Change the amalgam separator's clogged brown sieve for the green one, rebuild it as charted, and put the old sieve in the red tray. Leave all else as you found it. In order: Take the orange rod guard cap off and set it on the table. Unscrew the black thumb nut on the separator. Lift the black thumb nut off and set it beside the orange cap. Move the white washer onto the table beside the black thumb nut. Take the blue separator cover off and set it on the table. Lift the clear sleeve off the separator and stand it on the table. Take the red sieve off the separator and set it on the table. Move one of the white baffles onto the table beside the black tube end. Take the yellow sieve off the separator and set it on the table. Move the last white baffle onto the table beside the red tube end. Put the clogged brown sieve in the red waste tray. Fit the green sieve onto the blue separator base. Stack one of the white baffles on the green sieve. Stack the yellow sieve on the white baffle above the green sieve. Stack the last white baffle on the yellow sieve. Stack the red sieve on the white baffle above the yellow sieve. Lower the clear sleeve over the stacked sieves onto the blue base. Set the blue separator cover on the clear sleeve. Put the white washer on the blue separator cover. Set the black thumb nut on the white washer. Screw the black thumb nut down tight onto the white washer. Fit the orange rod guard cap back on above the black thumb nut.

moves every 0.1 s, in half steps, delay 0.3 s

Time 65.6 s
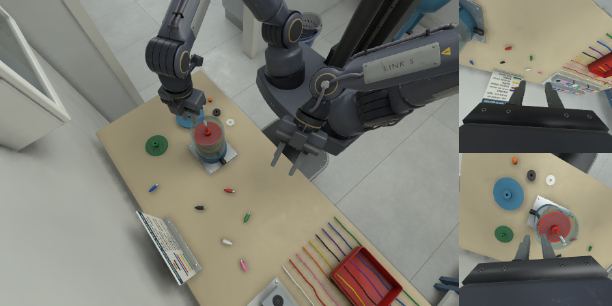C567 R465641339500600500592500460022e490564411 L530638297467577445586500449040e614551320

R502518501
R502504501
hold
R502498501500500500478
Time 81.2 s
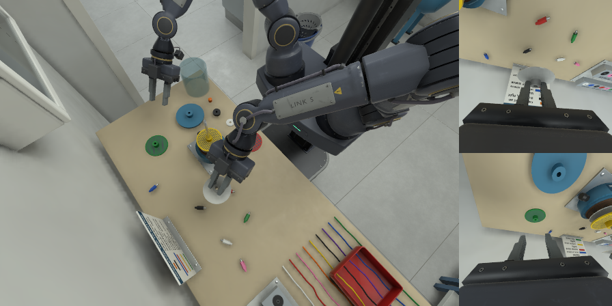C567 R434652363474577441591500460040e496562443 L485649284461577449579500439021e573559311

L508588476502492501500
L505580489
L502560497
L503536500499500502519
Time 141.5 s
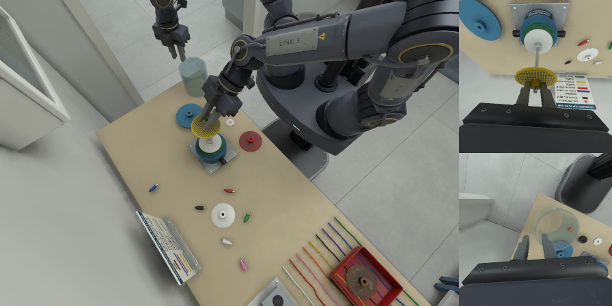C567 R447652414500600500592500460026e509555444 L476638332446576465554500416021e570556324

L504570501
L504568501
L503558500
L503538500502502501519
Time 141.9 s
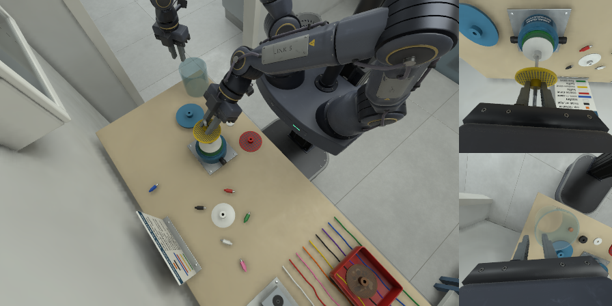C567 R447652414500600500592500460026e509555444 L476648332446576465554500416021e565558325

L506520499
L504506501500500500500
L503500500
hold
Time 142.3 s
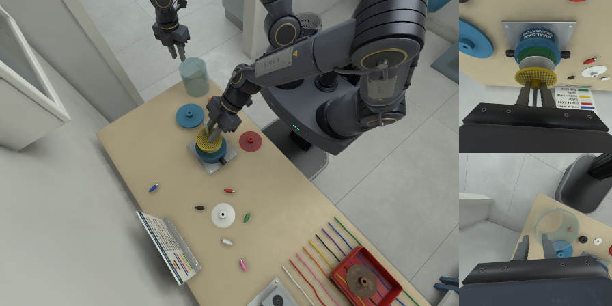C567 R447652414500600500592500460026e509555444 L476660332446576465554500416021e558561327

hold
hold
hold
hold
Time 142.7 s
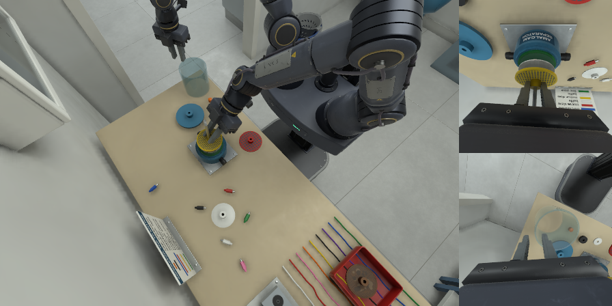C567 R447652414500600500592500460026e509555444 L476662332446576465554500416021e557562327

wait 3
L502498501
hold
L502498501
hold
hold
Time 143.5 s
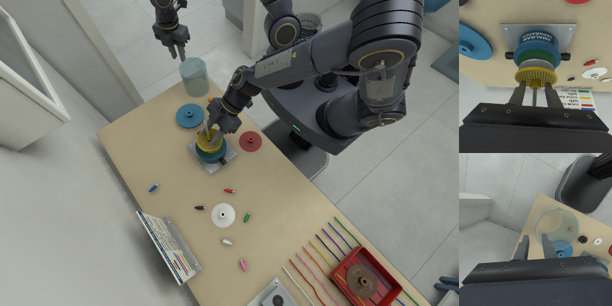C567 R447652414500600500592500460026e509555444 L476661332446576465554500416040e557562327

L512482507
L527464514
L543446519500498500500
L552440513500496500500
L548456488500492500500
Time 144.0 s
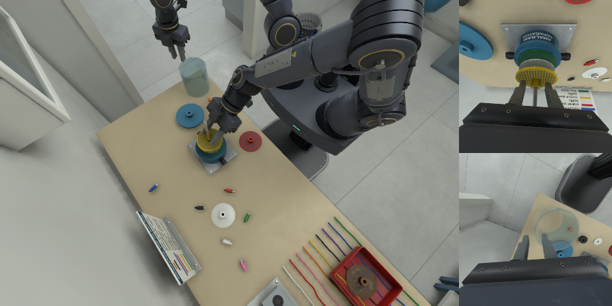C567 R447652414500600500592500460026e509555444 L476661333446576465554500416040e558561327

L539480457500486500500
L527508426501480498500
L519526405500476500500
L516534400500474500500
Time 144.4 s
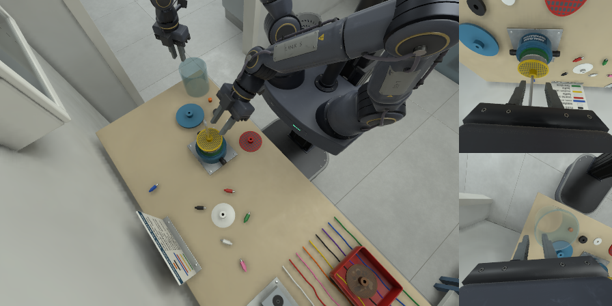C567 R447652414500600500592500460026e509555444 L486649335446576464556500417040e570555327

L516534400500476500500
L516532400500476500500
L517534399500476500500
L516536400500476500500
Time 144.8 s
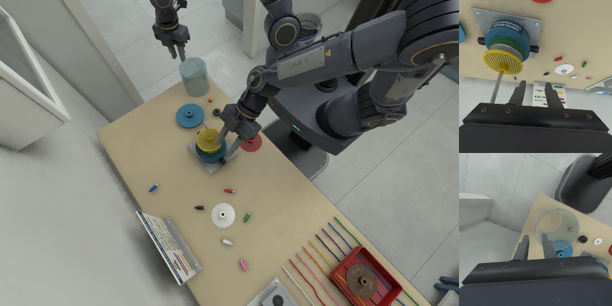C567 R447652414500600500592500460026e509555444 L490653319453576456567500426040e571555322

L513538403500476500500e476526465
L505546422500484500500
L496552440499492502500
L493542462499496502500
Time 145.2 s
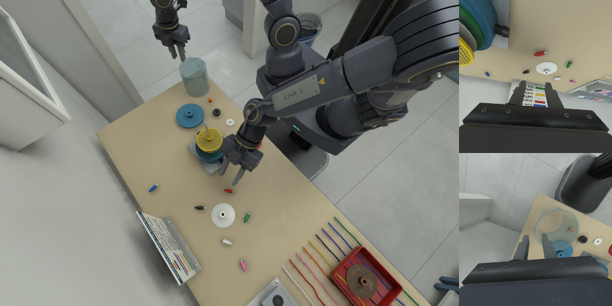C567 R447652414500600500592500460026e509555444 L493662294463577448581500442040e568559317

L494530478
L497514490
hold
hold
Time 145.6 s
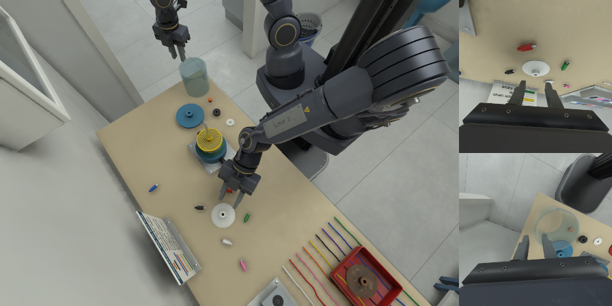C567 R447652414500600500592500460026e509555444 L492672280467577445586500449040e561565311

L498508493
L492518487
L489532477
L486538472
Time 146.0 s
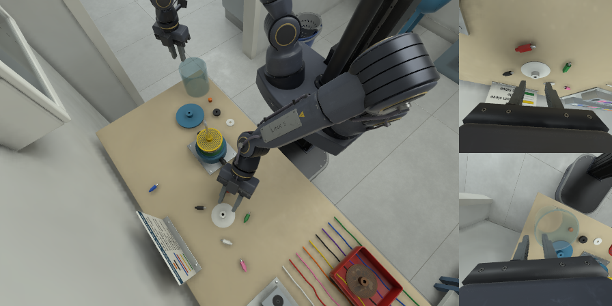C567 R447652414500600500592500460026e509555444 L492674279467577445586500449040e559567311

L488532476
L492522484
L496510492
hold
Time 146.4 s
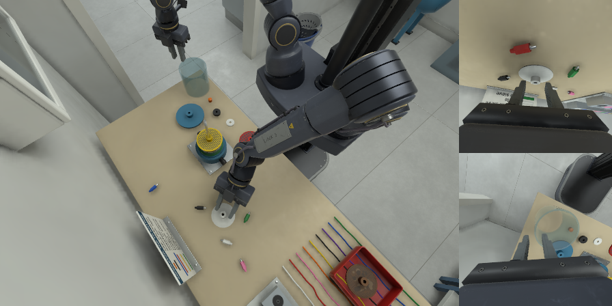C567 R447652414500600500592500460026e509555444 L488681274467577445586500449040e554572309

L503498500
L503498500500500500460
hold
hold
hold
